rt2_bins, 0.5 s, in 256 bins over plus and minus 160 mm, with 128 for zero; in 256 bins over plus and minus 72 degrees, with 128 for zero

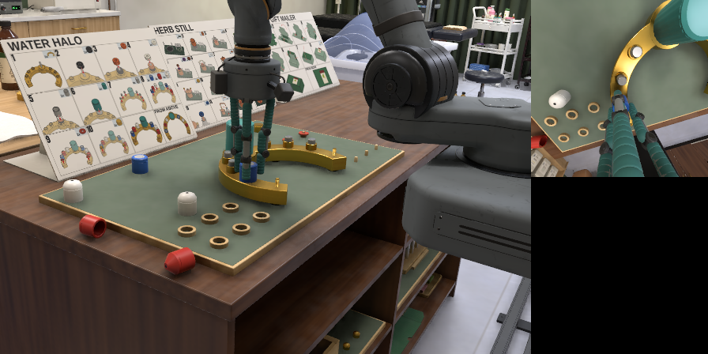R 497 40 72, 0 0 -100, 45 -89 0, 31. Base. Camera -78 850 426, 52 -78 -35, -82 -56 4

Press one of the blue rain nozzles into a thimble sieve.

0 127 128 130 128 128 128 171 128 128 128
